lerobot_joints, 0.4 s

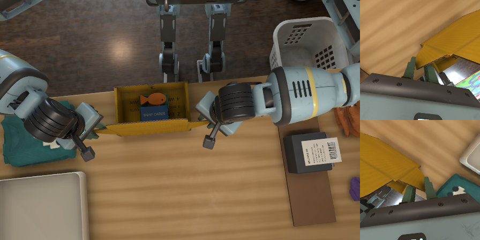R joints 117 65 -91 111 99 -82 -1, 462 -296 178, 0 20 -98, 73 -67 -13, 23. L joints 123 23 -97 108 -85 71 -136, 440 8 177, 3 -21 -98, -66 -74 14, 23. Torso joints 421. Base. Camera 552 -72 942, -15 1 -99, 2 100 0
{"right_j1.pos": 117.1, "right_j2.pos": 64.7, "right_j3.pos": -91.0, "right_j4.pos": 111.3, "right_j5.pos": 98.9, "right_j6.pos": -82.1, "right_j7.pos": -0.9, "right_grip.pos": 21, "left_j1.pos": 122.6, "left_j2.pos": 22.6, "left_j3.pos": -97.4, "left_j4.pos": 108.0, "left_j5.pos": -85.3, "left_j6.pos": 71.5, "left_j7.pos": -136.3, "left_grip.pos": 21, "t1.pos": 421.2, "forward.pos": 0.0, "left.pos": 0.0, "turn_left.pos": 0.0}

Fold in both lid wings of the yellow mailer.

{"right_j1.pos": 117.0, "right_j2.pos": 67.6, "right_j3.pos": -90.6, "right_j4.pos": 117.5, "right_j5.pos": 95.4, "right_j6.pos": -79.9, "right_j7.pos": 20.6, "right_grip.pos": 20, "left_j1.pos": 125.1, "left_j2.pos": 21.2, "left_j3.pos": -99.5, "left_j4.pos": 112.2, "left_j5.pos": -89.1, "left_j6.pos": 70.4, "left_j7.pos": -112.0, "left_grip.pos": 21, "t1.pos": 420.7, "forward.pos": 0.1, "left.pos": 0.0, "turn_left.pos": 0.0}
